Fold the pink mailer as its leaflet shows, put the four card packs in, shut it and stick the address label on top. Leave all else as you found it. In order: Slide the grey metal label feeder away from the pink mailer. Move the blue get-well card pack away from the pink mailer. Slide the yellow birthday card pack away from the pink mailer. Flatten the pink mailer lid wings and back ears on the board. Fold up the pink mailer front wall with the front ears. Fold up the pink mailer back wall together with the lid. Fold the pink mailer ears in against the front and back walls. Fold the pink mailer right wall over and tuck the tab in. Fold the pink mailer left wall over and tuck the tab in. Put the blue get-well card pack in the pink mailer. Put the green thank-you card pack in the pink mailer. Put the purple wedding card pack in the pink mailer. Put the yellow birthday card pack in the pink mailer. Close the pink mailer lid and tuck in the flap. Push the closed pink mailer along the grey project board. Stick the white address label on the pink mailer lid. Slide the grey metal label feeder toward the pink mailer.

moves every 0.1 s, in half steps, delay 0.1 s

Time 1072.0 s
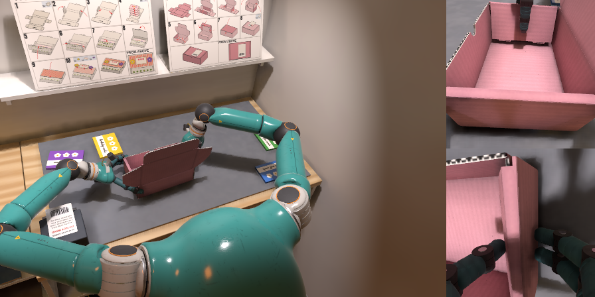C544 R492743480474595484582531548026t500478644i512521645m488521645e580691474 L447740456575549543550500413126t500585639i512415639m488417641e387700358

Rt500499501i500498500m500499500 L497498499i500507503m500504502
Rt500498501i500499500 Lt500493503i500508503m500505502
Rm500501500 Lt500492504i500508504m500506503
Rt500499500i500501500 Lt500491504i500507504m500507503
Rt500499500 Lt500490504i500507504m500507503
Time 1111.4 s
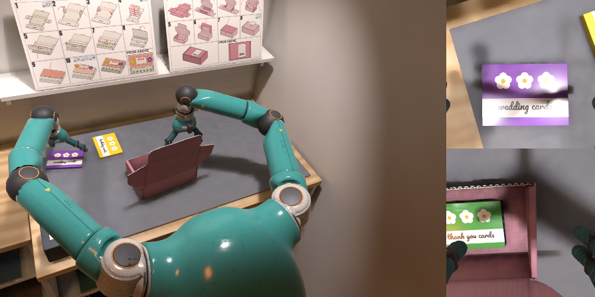C544 R491724483500600499584501554113t500433646i512563647m488563646e563679474 L377738479493594534599503512126t500584640i512418642m488418642e400677386

R570492540499500503500t500506502i500494501m500493501
R572490535496500506500t500506500i500493500m500492500
R566490528494500507500t500511499i500490499m500489499
R559488521494500507500i500490499m500490499
R552490517494500507500t500507499i500489500m500488500
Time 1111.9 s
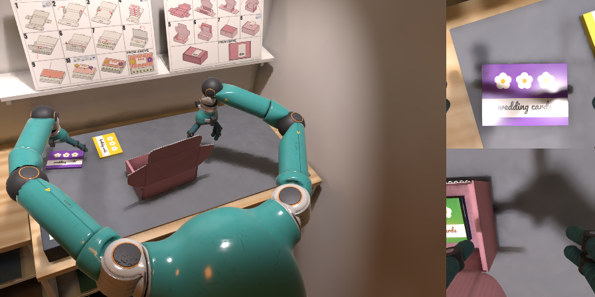C544 R510721492495600497584506555094t500443646i512554647m488553647e580679474 L378737479493594534599503512126t500584640i512418642m488418642e400677386

R551490514494500510500t500506500i500495500m500494500
R551492514494500510500t500507500i500495500m500494500
R551490514494500510500t500508500i500496500m500497500
R549490515493500508500t500499500i500497500m500497500
R549490515494500507500t500504500i500492500m500493500
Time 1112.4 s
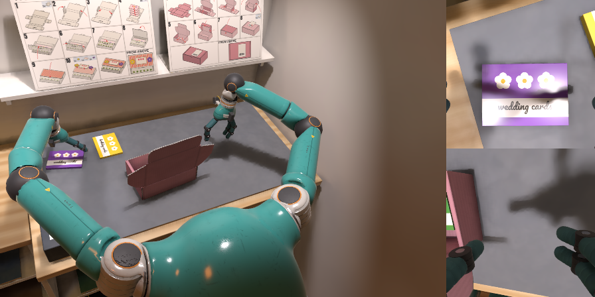C544 R523718496486599491583517554074t500453646i512545647m488544646e595679470 L377737479493594534599503512126t500584640i512418642m488418642e400677386

R549492515495500509500t500502500i500499500m500499500
R547492511494500510500t500504500m500501500
R530494508i500502500
hold
Rt500501500
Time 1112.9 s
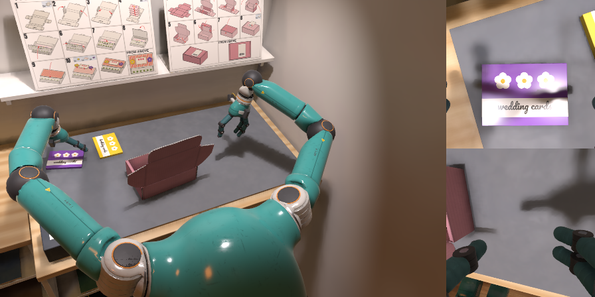C544 R533716499480597487581524553070t500455646i512543647m488542646e605678466 L378737479493594534599503512126t500584640i512418642m488418642e400677386

hold
L500504500t500499501i500501501m500501501
L504526505
L508550507500502500500t500496502i500503502m500503502
L507554506t500495502
